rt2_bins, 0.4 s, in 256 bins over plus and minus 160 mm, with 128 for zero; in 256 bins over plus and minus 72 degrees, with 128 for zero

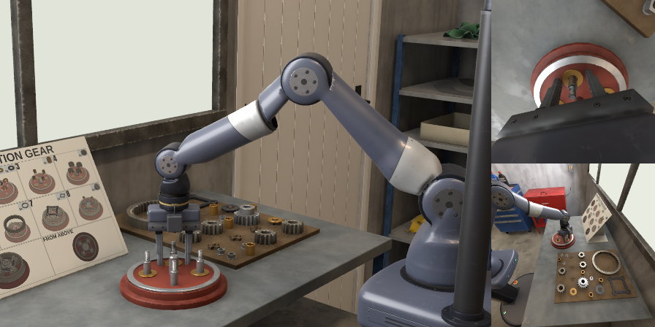R 573 251 42, 0 0 -100, -70 -72 0, 49. Base. Camera -532 1414 673, 60 -76 -25, -78 -62 2

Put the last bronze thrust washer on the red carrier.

0 129 128 141 128 128 128 142 128 128 128
